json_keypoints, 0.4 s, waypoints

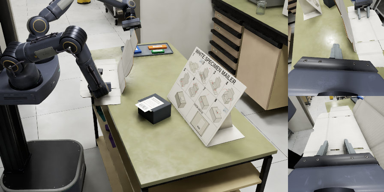R 412 -30 837, -10 90 -42, 99 12 0, 53. L 596 275 983, 11 -77 -63, -98 2 -20, 0. Base. Camera 613 -1577 1740, 2 85 -53, 100 -3 0
{"right": {"points": [424.2, -138.2, 887.2, 375.6, -34.2, 836.8, 447.7, -25.8, 836.8]}, "left": {"points": [582.3, 366.9, 1059.3, 586.1, 275.1, 981.5, 605.7, 274.7, 985.5]}, "base": [0.0, 0.0, 0.000]}

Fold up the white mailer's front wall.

{"right": {"points": [424.4, -138.3, 884.7, 376.0, -35.2, 832.4, 448.1, -27.0, 832.2]}, "left": {"points": [517.2, 377.3, 1029.4, 535.1, 307.5, 932.9, 554.4, 313.7, 934.1]}, "base": [0.0, 0.1, 0.000]}
